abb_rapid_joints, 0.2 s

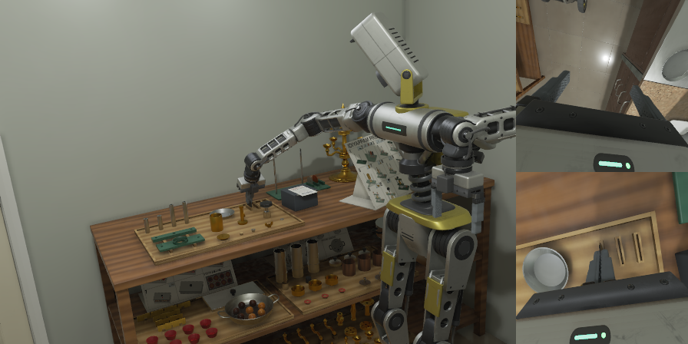R joints 43 77 -68 71 -119 63 94, 371 -651 51, 1 -42 -91, -100 -1 0, 1. L joints 33 114 -30 118 110 -85 15, 286 443 299, 0 0 -100, 0 100 0, 110. Torso joints 487. Base. Camera 1118 1277 774, -37 -89 -28, -91 40 -9
T_ROB_R: MoveAbsJ [43.3,76.9,-67.8,70.7,-119.4,63.4,93.9], vmax, fine, tool0;
T_ROB_R: g_MoveTo 1.4;
T_ROB_L: MoveAbsJ [32.8,114.2,-29.9,118.4,110.2,-85.0,14.8], vmax, fine, tool0;
T_ROB_L: g_MoveTo 110.0;
Set_torso [487.3];
Set_base [0.0,0.0,0.0];

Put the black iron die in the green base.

T_ROB_R: MoveAbsJ [43.9,78.0,-67.3,72.1,-119.0,64.6,93.7], vmax, fine, tool0;
T_ROB_R: g_MoveTo 0.3;
T_ROB_L: MoveAbsJ [32.9,114.3,-30.0,118.4,110.3,-84.9,14.7], vmax, fine, tool0;
Set_base [0.2,0.0,0.0];
